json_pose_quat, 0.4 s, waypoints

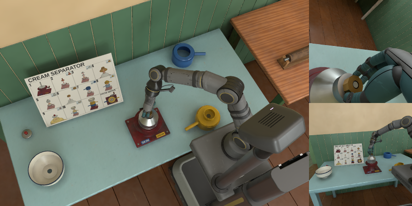R 357 330 925, 0 -1 -100, -64 77 -1, 26, tips 13 17 105, 18 57 106, 3 55 106. Base. Camera -139 610 2266, 36 -22 -91, -42 -90 5
{"arm": {"position": [0.357, 0.330, 0.925], "rotation": [0.001, -0.341, 0.940, -0.003], "gripper": 0.026, "thumb": [0.013, 0.017, 0.105], "index": [0.018, 0.057, 0.106], "middle": [0.003, 0.055, 0.106]}, "base": [0.000, 0.000, 0.000]}

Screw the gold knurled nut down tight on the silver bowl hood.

{"arm": {"position": [0.358, 0.329, 0.924], "rotation": [-0.001, 0.109, 0.994, -0.004], "gripper": 0.008, "thumb": [0.015, 0.041, 0.097], "index": [0.017, 0.039, 0.100], "middle": [0.004, 0.047, 0.102]}}
